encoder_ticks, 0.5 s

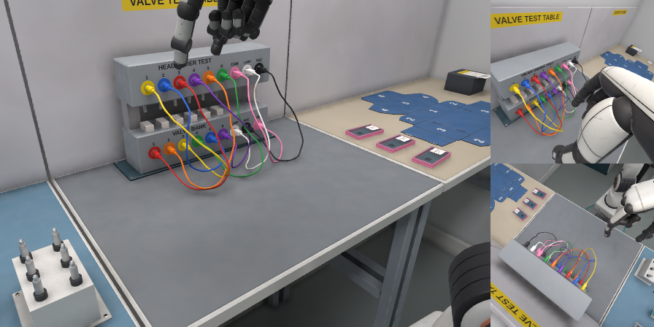R joints -39 -7 86 -72 105 67, 528 191 1186, 30 18 -94, 54 -84 1, 57, tips 21 13 176, 21 120 178, 9 62 105, -14 57 94, -30 56 85. Torso joints 357. Base. Camera -83 460 1312, 77 -45 -45, -50 -87 1
1604,1967,3024,1224,3241,2812,57,21,13,176,21,120,178,9,62,105,-14,57,94,-30,56,85,357,0,0,2048

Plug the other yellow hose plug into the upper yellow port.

done
